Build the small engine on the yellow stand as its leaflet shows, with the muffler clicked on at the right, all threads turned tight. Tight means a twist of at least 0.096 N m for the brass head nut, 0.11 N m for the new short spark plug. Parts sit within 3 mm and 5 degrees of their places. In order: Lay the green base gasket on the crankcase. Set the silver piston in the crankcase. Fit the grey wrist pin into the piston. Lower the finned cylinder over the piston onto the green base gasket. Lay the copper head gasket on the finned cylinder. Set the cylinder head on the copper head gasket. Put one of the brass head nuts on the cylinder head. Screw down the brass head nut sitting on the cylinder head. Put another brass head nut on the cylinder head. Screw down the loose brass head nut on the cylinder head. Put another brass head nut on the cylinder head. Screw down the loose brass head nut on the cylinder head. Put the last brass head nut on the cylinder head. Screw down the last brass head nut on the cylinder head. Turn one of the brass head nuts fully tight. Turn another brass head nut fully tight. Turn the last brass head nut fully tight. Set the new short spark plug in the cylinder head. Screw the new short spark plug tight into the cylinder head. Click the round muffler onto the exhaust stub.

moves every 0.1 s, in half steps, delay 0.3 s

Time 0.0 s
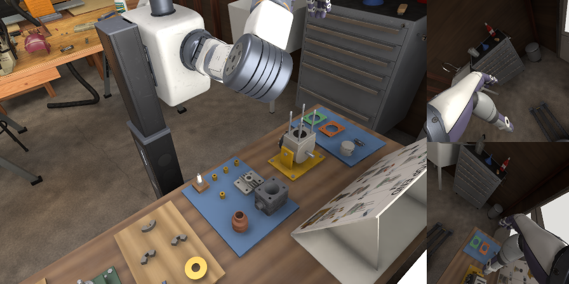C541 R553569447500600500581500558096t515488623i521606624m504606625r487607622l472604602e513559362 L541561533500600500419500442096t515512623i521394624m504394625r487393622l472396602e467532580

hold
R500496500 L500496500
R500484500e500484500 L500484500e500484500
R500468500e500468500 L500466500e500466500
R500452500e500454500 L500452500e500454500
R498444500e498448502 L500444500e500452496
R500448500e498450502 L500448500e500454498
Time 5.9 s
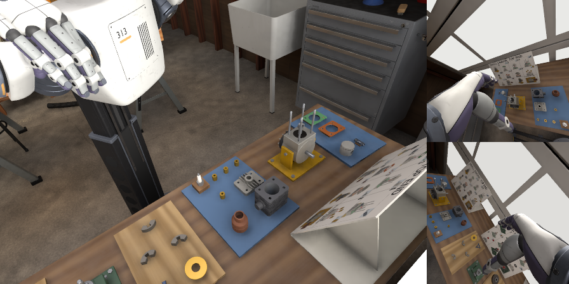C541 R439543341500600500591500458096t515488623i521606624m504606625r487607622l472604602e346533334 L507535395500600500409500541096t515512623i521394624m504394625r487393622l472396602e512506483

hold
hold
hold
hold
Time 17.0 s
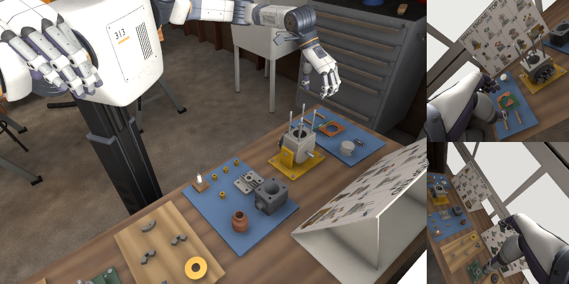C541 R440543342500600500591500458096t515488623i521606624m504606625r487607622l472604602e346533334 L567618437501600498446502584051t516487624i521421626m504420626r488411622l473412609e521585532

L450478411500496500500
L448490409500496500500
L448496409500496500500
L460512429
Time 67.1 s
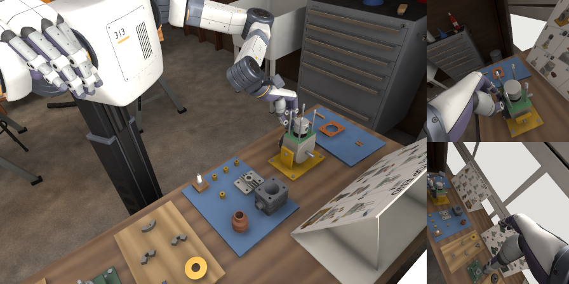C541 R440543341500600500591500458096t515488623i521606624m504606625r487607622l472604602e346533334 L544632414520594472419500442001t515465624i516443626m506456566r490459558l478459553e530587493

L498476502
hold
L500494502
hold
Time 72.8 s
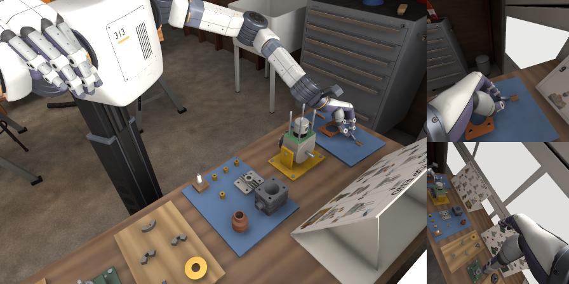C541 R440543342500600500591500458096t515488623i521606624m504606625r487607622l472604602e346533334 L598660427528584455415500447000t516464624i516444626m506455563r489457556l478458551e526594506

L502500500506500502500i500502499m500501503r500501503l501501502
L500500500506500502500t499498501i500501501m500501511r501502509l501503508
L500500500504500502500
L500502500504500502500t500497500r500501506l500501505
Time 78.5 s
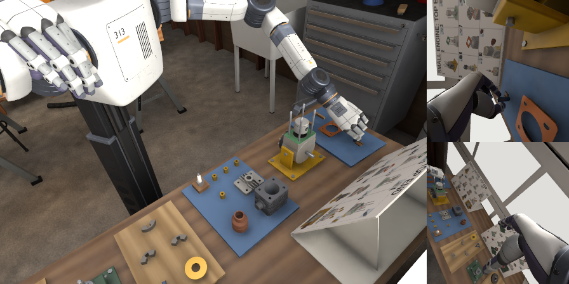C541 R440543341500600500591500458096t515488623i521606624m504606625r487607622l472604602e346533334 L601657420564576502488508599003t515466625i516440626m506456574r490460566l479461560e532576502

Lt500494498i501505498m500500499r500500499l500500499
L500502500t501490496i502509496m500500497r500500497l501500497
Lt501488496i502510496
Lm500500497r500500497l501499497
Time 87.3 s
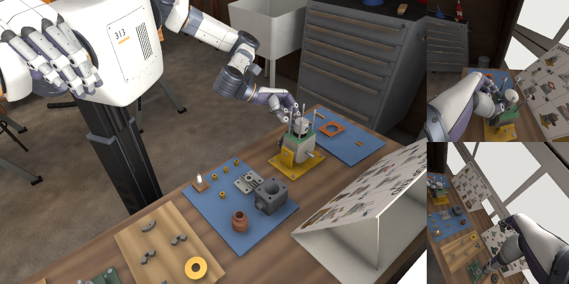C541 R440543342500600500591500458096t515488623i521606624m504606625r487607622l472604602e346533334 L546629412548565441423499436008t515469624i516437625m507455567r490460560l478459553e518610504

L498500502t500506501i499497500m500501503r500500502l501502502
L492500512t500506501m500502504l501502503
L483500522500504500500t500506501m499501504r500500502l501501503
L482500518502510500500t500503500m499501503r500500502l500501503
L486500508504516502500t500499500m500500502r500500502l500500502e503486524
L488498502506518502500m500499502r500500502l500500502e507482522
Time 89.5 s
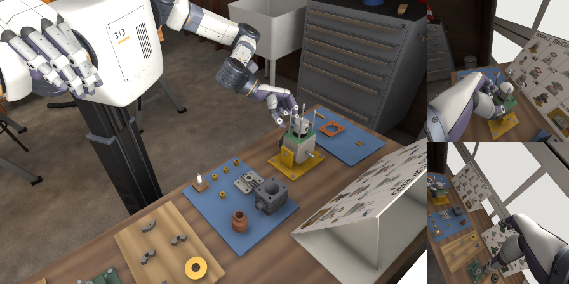C541 R440543342500600500591500458096t515488623i521606624m504606625r487607622l472604602e346533334 L542629410530571436409500458013t515473625i515434625m506457574r490460566l479461559e520605510

L477486533e497492528
L479488531e495494524
L487492520
hold
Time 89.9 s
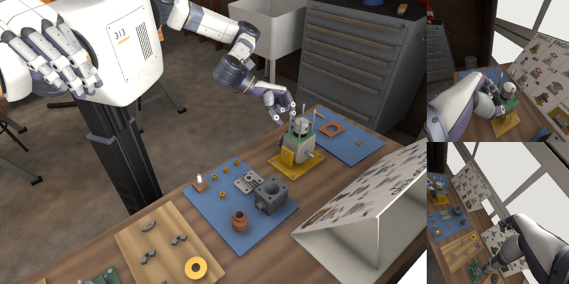C541 R440543341500600500591500458096t515488623i521606624m504606625r487607622l472604602e346533334 L539627414530571436409500458013t515473625i515434625m506457574r490460566l479461560e520604514

hold
hold
hold
Lt500504500i500494501m500500504r500500501
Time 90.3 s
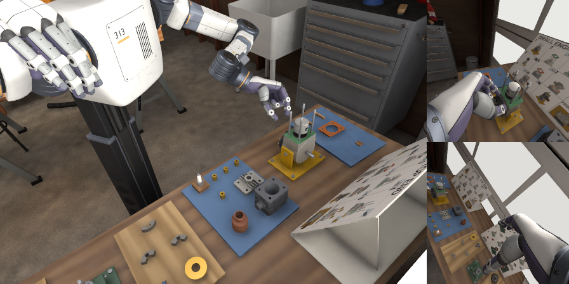C541 R440543341500600500591500458096t515488623i521606624m504606625r487607622l472604602e346533334 L538626416530570436409500458013t515473625i515434625m506457574r490460566l479461560e519603516

Lt500515502i501482502m499496521r500502512l501501504
Lt500529501i504470501m497475542r498488541l501499526
Lt500532498i504471498m496452543r496460553l497476546
Lt501523496i505480496m499444526r496436539l492441538
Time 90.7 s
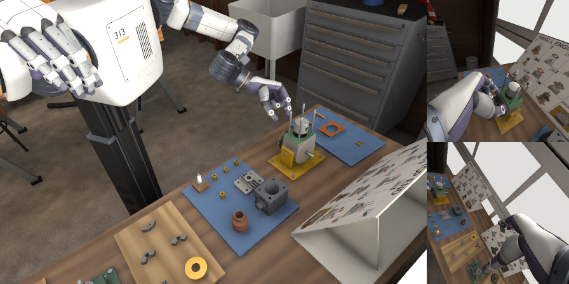C541 R440543342500600500591500458096t515488623i521606624m504606625r487607622l472604602e346533334 L538626416530571436409500458030t515483626i515421627m506456589r490462575l479462563e519603516

Lm501466507r500453514l492439514
Lm501482500r501476500l496464497
Lr501488498l500487495
Lt500501500
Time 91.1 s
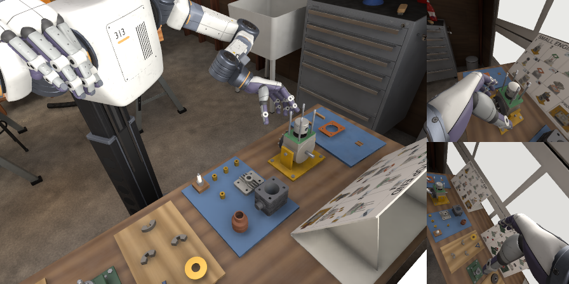C541 R440543341500600500591500458096t515488623i521606624m504606625r487607622l472604602e346533334 L538626416530571436409500458095t515510623i520399626m504401625r487405624l472411608e519603516

Ll501496498
hold
hold
L498470500t500494501i500502499m500507500r500506500l500504502
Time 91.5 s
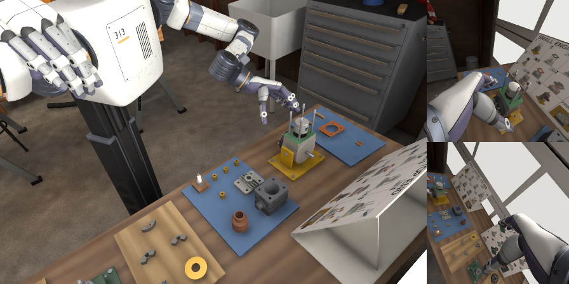C541 R440543341500600500591500458096t515488623i521606624m504606625r487607622l472604602e346533334 L538626416530571436409500458096t515513623i521399626m504394625r488393622l472396603e519603516

L498438500t500488501i500509499m500513500r500512500l500509505
L498410494502504500500t500492501i500509500m500512500r500511500e527462481
L496402486506510498500t500494500m500505500r500504500l500506503e531452469
L493404468514522496500t500495500i500503500m500501500r500503500e533448459
L487418450522534495500t500486501i500507500m500503500e533444451
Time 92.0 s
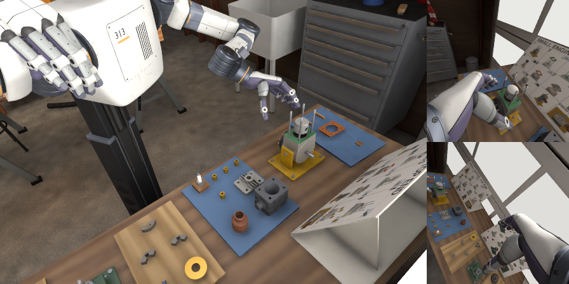C541 R440543342500600500591500458096t515488623i521606624m504606625r487607622l472604602e346533334 L538618417530571436409500458084t516504624i521406625m504404625r488402622l472402606e522600514

L486448438528542493500t499499500i500499500m500501500e527448451
L486474434528546491500i500497500e519454454
L484490432530548491500
L484498430530548491500t500502500
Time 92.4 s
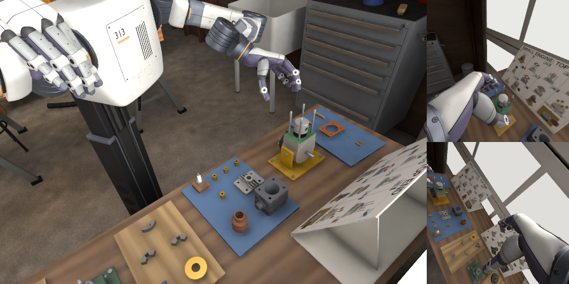C541 R440543341500600500591500458096t515488623i521606624m504606625r487607622l472604602e346533334 L535599407519579441403508479069t515494625i521411625m504408625r488407622l472406607e529589505

L482508429530548493500
L482522429530548493500
L482542431528548491500
L482560431528546491500e499492452
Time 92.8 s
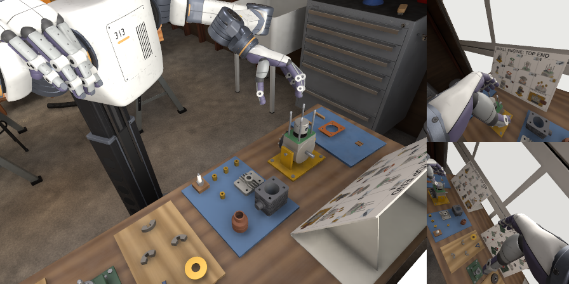C541 R440543342500600500591500458096t515488623i521606624m504606625r487607622l472604602e346533334 L531599393506589456402515516076t515499624i521408625m504408625r488407622l472406607e531582495

L484578438526542493500
L486588442524538493500
L485598448522536495500
L487598452520532495500e485520452
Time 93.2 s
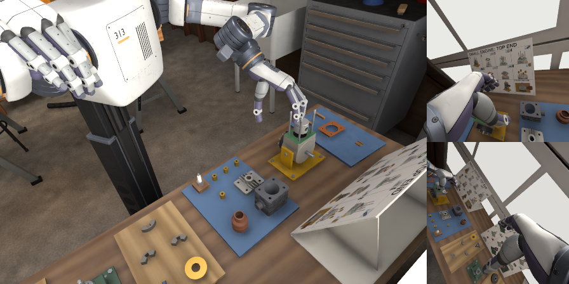C541 R440543341500600500591500458096t515488623i521606624m504606625r487607622l472604602e346533334 L528608382501596472412514546076t515499625i521408625m504408625r488407622l472406607e531580484

L487600454520532495500
L487594456518530494500
L487580462516526494500
L491558472512518496500
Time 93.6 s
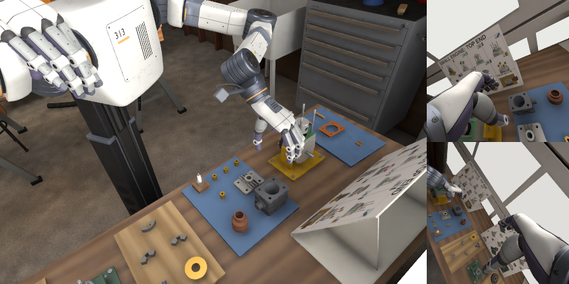C541 R440543342500600500591500458096t515488623i521606624m504606625r487607622l472604602e346533334 L525630370499599490429507570076t515499625i521408625m504408625r488407622l472406607e528584474

L496532486506510498500
L498512496
hold
hold
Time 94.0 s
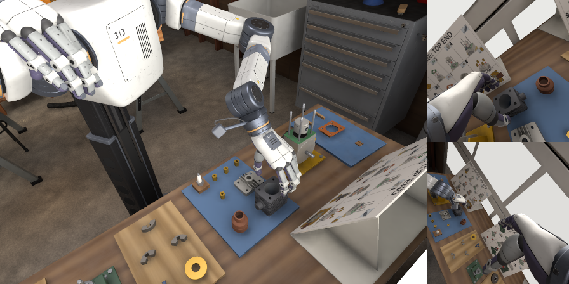C541 R440543341500600500591500458096t515488623i521606624m504606625r487607622l472604602e346533334 L523643364501600499440501580076t515499625i521408625m504408625r488407622l472406607e525588467

L498512500
L498524500
L498530502e496510500
L500524502e498506500
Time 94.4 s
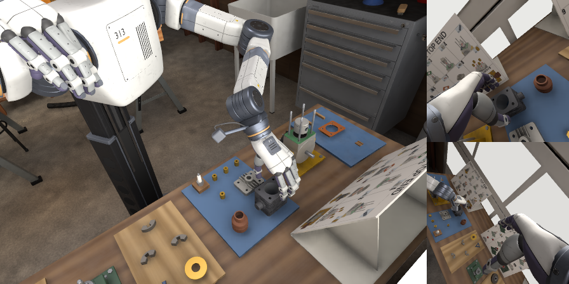C541 R440543342500600500591500458096t515488623i521606624m504606625r487607622l472604602e346533334 L523644365501600499440502580076t515499625i521408625m504408625r488407622l472406607e525589467

L500514500
L498506500
hold
hold
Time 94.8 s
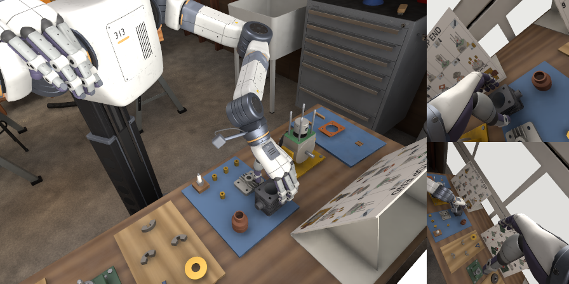C541 R440543341500600500591500458096t515488623i521606624m504606625r487607622l472604602e346533334 L522649365501600499440502580076t515499625i521408625m504408625r488407622l472406607e524590466

Lt500496500i500505500m500505500r500504500l500504502
hold
Lt500496500i500505500m500505500r500504500l500504501
Lt500496500i500505500m500505500r500504500l500506500
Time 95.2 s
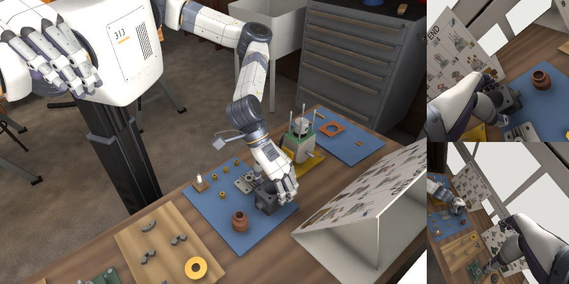C541 R440543341500600500591500458096t515488623i521606624m504606625r487607622l472604602e346533334 L522649365501600499440502580071t515497625i521410625m504411625r488409622l472408608e524590466

Lt500496500i500505500m500505500r500504500l500505500
Lt500496500i500505500m500505500r500504500l500505500
Lt500496500i500505500m500505500r500504500l500506500
Lt500496500i501500500m500499500r500505500l500506500
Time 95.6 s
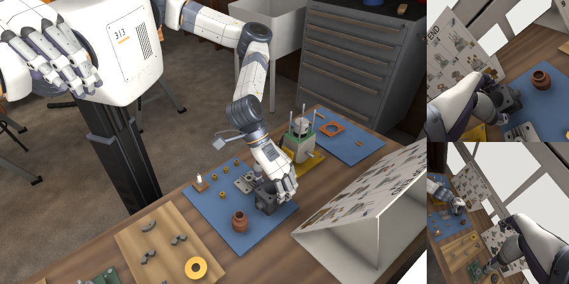C541 R440543341500600500591500458096t515488623i521606624m504606625r487607622l472604602e346533334 L522649365501600499440502580062t515493625i521416625m504416625r488413622l472415609e524590466

Lt500496500i500499500r500505500l500505500
Lt500494500i500504500m500502500r500506500l500501500
Lt501478497i500513499m500508499r500503499
Lt503463491i500521497m500512498r500505499
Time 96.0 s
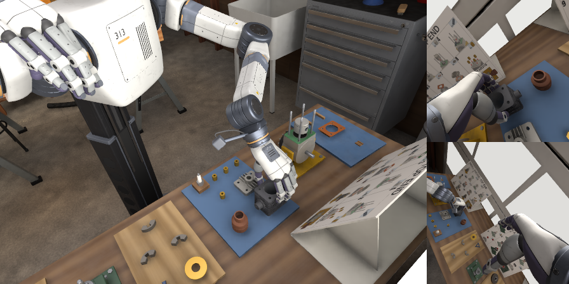C541 R440543341500600500591500458096t515488623i521606624m504606625r487607622l472604602e346533334 L522649365501600499440502580057t515489625i521417625m504417625r488418622l472422609e524590466

Lt503458488i499522496m500512498r500506499
Lt503457486i499525495m500514497l500502500
Ll500503500
Lm501514497r501507499
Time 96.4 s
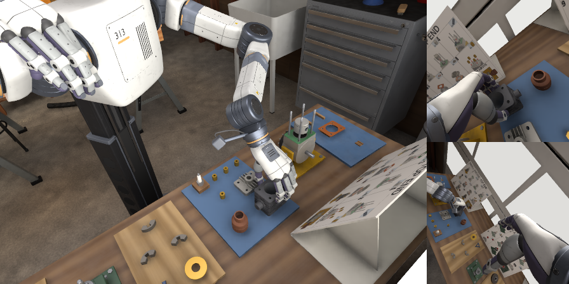C541 R440543342500600500591500458096t515488623i521606624m504606625r487607622l472604602e346533334 L522649365501600499440502580052t516486624i521419625m504419625r487420622l472422609e524590467

hold
L500494500
L502468502
L506436506
L512408516498500500500
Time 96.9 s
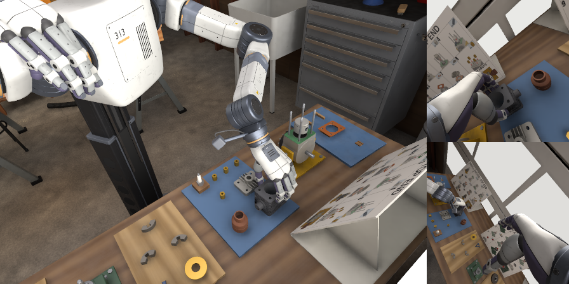C541 R440543341500600500591500458096t515488623i521606624m504606625r487607622l472604602e346533334 L522649365501600499440501580051t516486624i521419625m504419625r488420622l472425609e524590467

L517394528e525444529
L523390535e527436537
L525392537e523440537
L525394539t501458487e519444537
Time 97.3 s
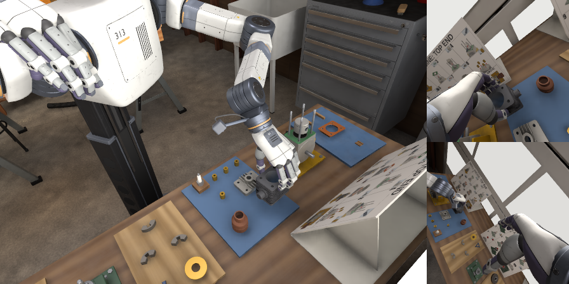C541 R440543341500600500591500458096t515488623i521606624m504606625r487607622l472604602e346533334 L524633368501600498440502580051t516486624i521419625m504419625r488420622l472425609e528583470

L525394539502502500500e517442540
L531402547e515444546
L537410555500502500500
L548432571500502500500
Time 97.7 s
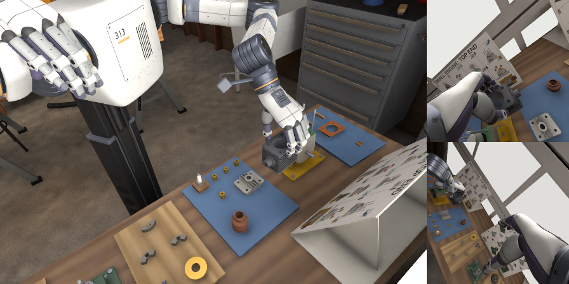C541 R440543341500600500591500458096t515488623i521606624m504606625r487607622l472604602e346533334 L530612376501600498440502580051t516486625i521419625m504420625r488420622l472425609e532571478

L556454583
L562478592
L558492588500502500500
L546508569e494502570
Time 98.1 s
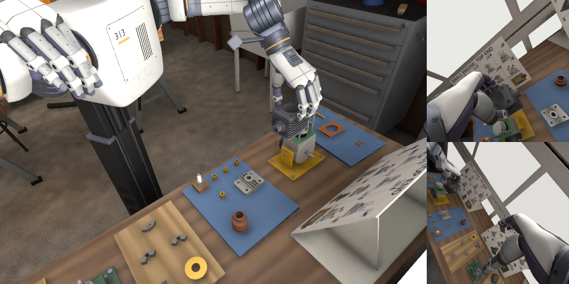C541 R440543341500600500591500458096t515488623i521606624m504606625r487607622l472604602e346533334 L540597392501600498441502581051t516486625i521419625m504420625r488420622l472425609e534564492

L531514547
L513510522t500458487
hold
hold
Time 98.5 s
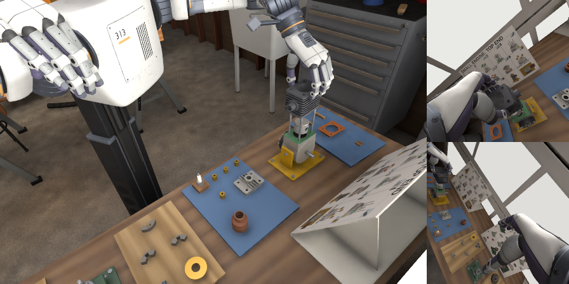C541 R440543342500600500591500458096t515488623i521606624m504606625r487607622l472604602e346533334 L549598404501600498442502581051t516486625i521419625m504420625r488420622l472425609e533565507

hold
L502502498502504500500
L504508498502508500500
L502514498
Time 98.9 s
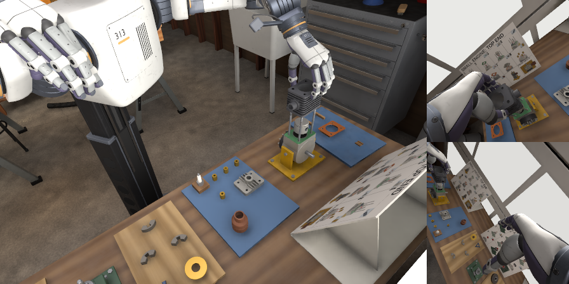C541 R440543341500600500591500458096t515488623i521606624m504606625r487607622l472604602e346533334 L549599405501600498442502581052t515486624i521419625m504419625r488420622l472425609e533566508

L500520500
L498532500
L500544500
L500542500
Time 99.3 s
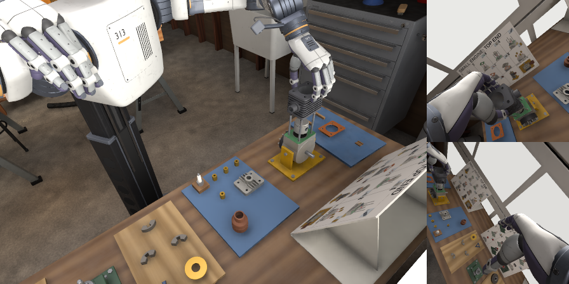C541 R440543341500600500591500458096t515488623i521606624m504606625r487607622l472604602e346533334 L550602405501600499445501583051t515486624i521420625m504420625r488420622l472425609e533567508

L500536502
L500534500
L500536500
L500538500
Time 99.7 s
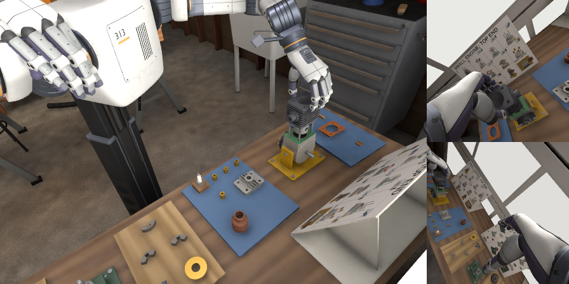C541 R440543341500600500591500458096t515488623i521606624m504606625r487607622l472604602e346533334 L550611405501600499445501583052t515486624i521420625m504420625r488420622l472425609e532571508

L500542500
L500538500
L500528500
L500512500
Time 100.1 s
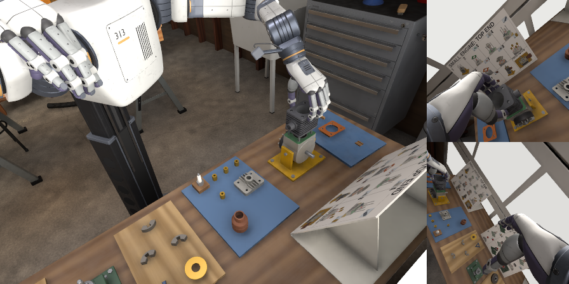C541 R440543341500600500591500458096t515488623i521606624m504606625r487607622l472604602e346533334 L550619405501600499445501583052t515486625i521420625m504420625r488420622l472425609e531576509

hold
hold
hold
L500504500t500467492i500519497m500510498r500505500
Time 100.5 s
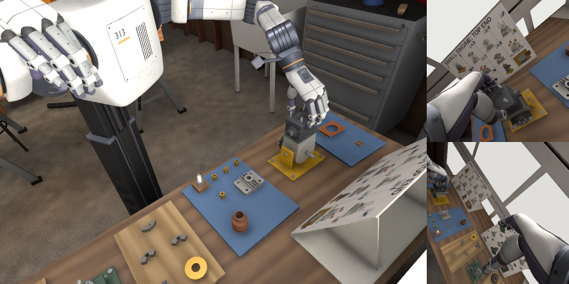C541 R440543342500600500591500458096t515488623i521606624m504606625r487607622l472604602e346533334 L550622405501600499445501583052t515486624i521420625m504420625r488420622l472425609e531578509

Lt500488499i500506500m500504500r500502500
Lt500501500i500499500m500499500r500499500l500499500
Lt500503500i500497500m500497500r500497500l500496500
Lt500504500i500495500m500495500r500495500l500494500
Lt500512499i500488500m500488500r500488500l500485499
Lt500509500i500492500m500492500r500493500
Lt500504500i500498500m500498500r500497500
